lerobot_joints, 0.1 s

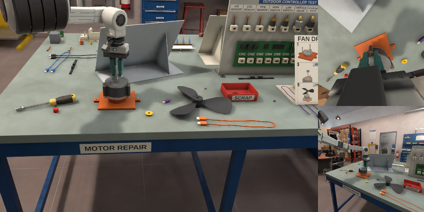R joints -41 75 95 77 -76 -82 -36, 865 -17 989, 0 0 -100, -2 -100 0, 19. Torso joints 566. Base. Camera -211 -298 1479, 86 8 -51, 11 -99 4
{"j1.pos": -40.6, "j2.pos": 74.9, "j3.pos": 94.8, "j4.pos": 76.7, "j5.pos": -76.4, "j6.pos": -82.2, "j7.pos": -36.4, "grip.pos": 20, "t1.pos": 566.3, "forward.pos": 0.0, "left.pos": 0.0, "turn_left.pos": 0.0}

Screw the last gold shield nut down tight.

{"j1.pos": -40.8, "j2.pos": 76.7, "j3.pos": 94.4, "j4.pos": 77.8, "j5.pos": -78.0, "j6.pos": -83.2, "j7.pos": -36.9, "grip.pos": 20, "t1.pos": 566.6, "forward.pos": -0.1, "left.pos": 0.0, "turn_left.pos": 0.0}
